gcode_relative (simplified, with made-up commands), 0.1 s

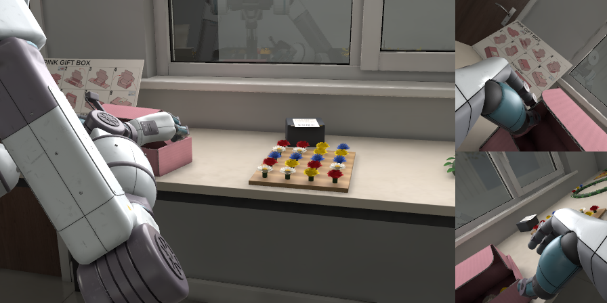R 606 -156 883, 74 49 -46, 63 -75 20, 62, tips 21 17 153, 30 99 155, 6 99 154. L 716 114 858, 91 -34 -21, -38 -91 -17, 0, tips 24 -46 153, 31 -68 157, 6 -63 152. Base. Camera -419 -896 1199, 85 45 -28, 46 -89 -2

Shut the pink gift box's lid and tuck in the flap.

T1 G91 G1 X-0.9 Y2.0 Z4.4 A-2.5 B2.3 C2.1 S62.6
T2 G91 G1 X0.0 Y0.0 Z0.0 A0.0 B0.0 C0.0 S0.2
